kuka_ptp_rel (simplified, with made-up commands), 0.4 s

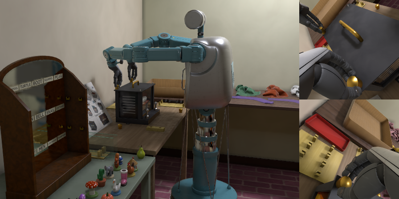R joints 108 6 -118 57 101 -96 148, 574 -142 251, 5 20 -98, -22 -95 -21, 21, tips 15 28 124, 24 64 125, 7 64 125. L joints 96 24 -92 59 112 -75 -61, 575 141 251, 2 21 -98, 5 98 21, 21, tips 17 -28 124, 24 -65 125, 6 -64 125. Torso joints 326. Base. Camera -249 2172 644, 28 -94 -22, -96 -28 0

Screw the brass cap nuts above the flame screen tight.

R: PTP_REL {A1 2.36, A2 4.68, A3 -0.08, A4 11.82, A5 -7.65, A6 6.82, A7 -15.44}
R: GRIP(25.0)
R: SET_thumb({thumb_x 0.0, thumb_y -14.4, thumb_z 3.8})
R: SET_index({index_x 0.8, index_y 7.5, index_z 1.4})
R: SET_middle({middle_x 0.3, middle_y 6.9, middle_z 1.5})
L: PTP_REL {A1 2.44, A2 5.81, A3 -4.49, A4 12.04, A5 -5.44, A6 12.15, A7 29.23}
L: GRIP(24.8)
L: SET_thumb({thumb_x 2.9, thumb_y 14.7, thumb_z 3.8})
L: SET_index({index_x 0.1, index_y -8.4, index_z 1.9})
L: SET_middle({middle_x 0.1, middle_y -6.9, middle_z 1.7})
